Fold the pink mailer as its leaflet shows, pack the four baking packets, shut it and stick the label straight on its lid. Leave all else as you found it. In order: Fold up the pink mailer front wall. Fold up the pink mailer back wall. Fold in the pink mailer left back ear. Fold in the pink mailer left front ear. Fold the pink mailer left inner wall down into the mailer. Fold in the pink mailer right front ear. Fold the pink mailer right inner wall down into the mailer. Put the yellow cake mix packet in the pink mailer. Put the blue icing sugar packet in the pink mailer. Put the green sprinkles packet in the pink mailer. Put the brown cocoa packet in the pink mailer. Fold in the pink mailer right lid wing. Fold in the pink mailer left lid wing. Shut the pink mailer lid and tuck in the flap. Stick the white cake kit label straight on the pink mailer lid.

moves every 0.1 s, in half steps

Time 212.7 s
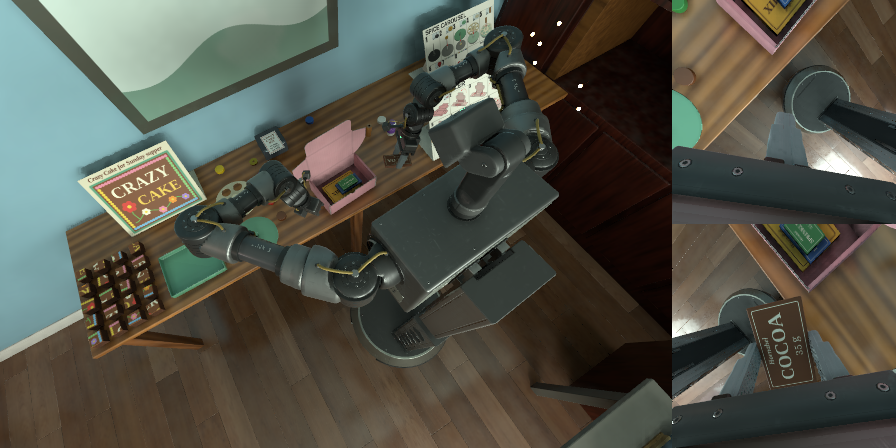C566 R539747425479597485491513599056e608661458 L463747373522597515588487455000e407665321

R430542511506478499500
R408556515507472500500
R404556518509472501500
R407554517509470501500
R409552514509470501500
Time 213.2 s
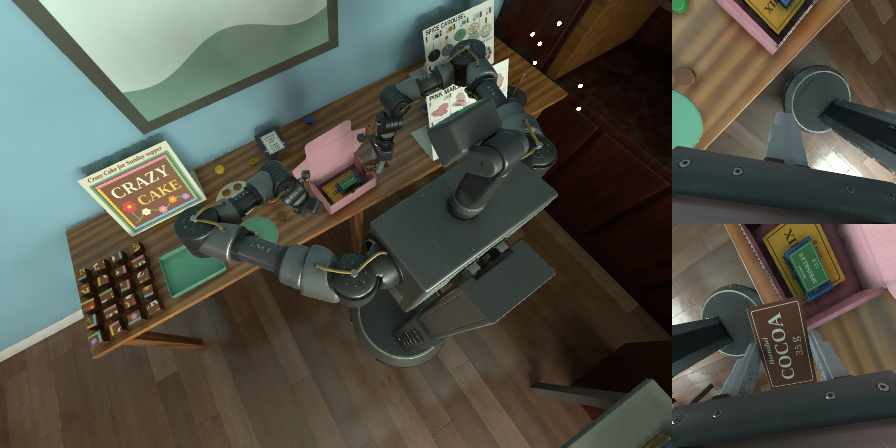C566 R518760429483598486467508594056e586669456 L463747373522597515588487455000e407665321

R411552515509470501500e398522473
R408554515509472501500
R407558517512472501500
R413560514510472499500
R435568512507478500500
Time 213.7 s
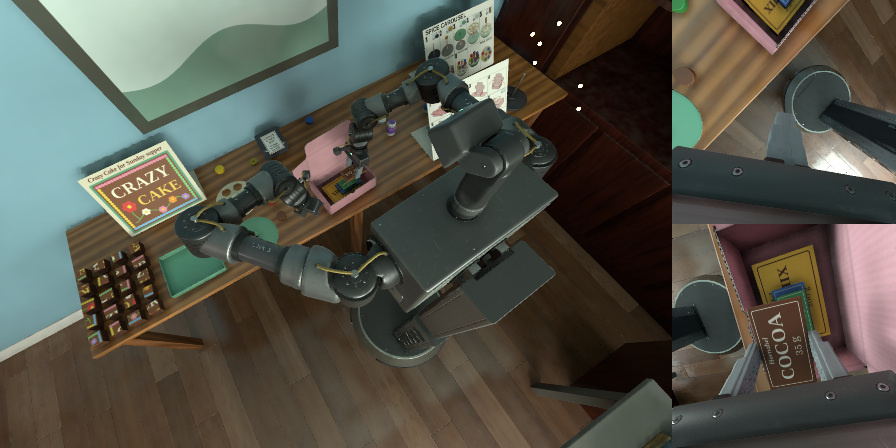C566 R496774432487598489446502584056e561676447 L463747373522597515588487455000e407665321

R458576508504488501500
R482582505503496502500
R496580502
R502560501
R501538498500500500516
